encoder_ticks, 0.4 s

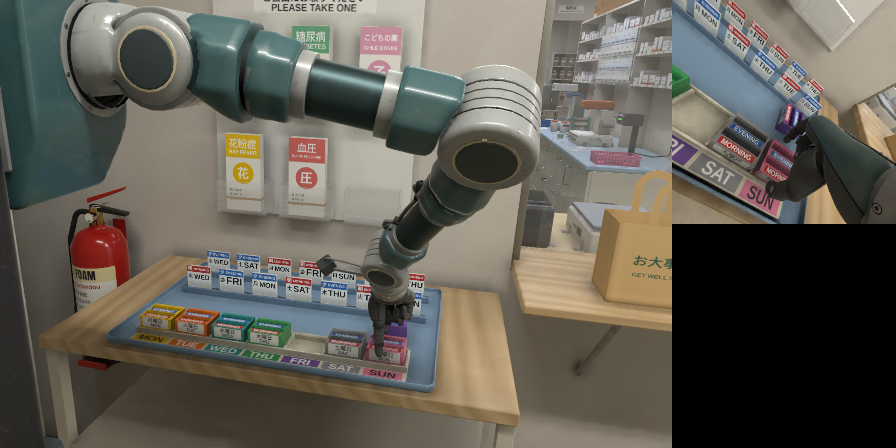R joints 1 83 -50 108 5 -25 81, 385 -387 58, 2 -2 -100, 100 -2 2, 44, tips 15 7 125, 15 87 126, 6 44 68, -10 42 59, -22 41 53. Torso joints 832. Base. Camera -476 -450 527, 94 17 -28, 19 -98 3
2057,2994,1477,3278,2108,1759,2966,44,15,7,125,15,87,126,6,44,68,-10,42,59,-22,41,53,832,0,0,2048

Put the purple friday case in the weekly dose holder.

2108,2958,1498,3308,2191,1575,3021,45,15,6,125,15,88,126,6,43,73,-10,41,65,-22,40,58,833,0,0,2048
